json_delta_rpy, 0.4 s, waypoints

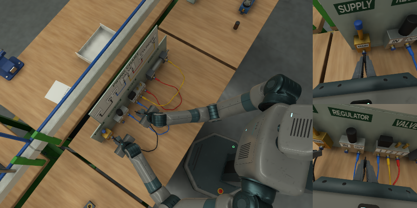R 690 -37 104, 63 -13 -77, -20 -98 0, 11. L 761 168 72, 62 -13 -78, -20 -98 0, 10. Base. Camera 397 246 1467, 15 -27 -95, -93 -37 -4

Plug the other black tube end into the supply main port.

{"right": {"position": {"x": 0.5, "y": 0.3, "z": -0.8}, "rotation": {"roll": 0.2, "pitch": 0.0, "yaw": 0.1}, "grip": 0.00}, "left": {"position": {"x": 14.4, "y": -3.3, "z": 1.8}, "rotation": {"roll": -0.2, "pitch": -0.9, "yaw": 0.1}, "grip": 0.00}, "base": {"forward": 0.0, "left": -0.4, "turn_left": 0.0}}
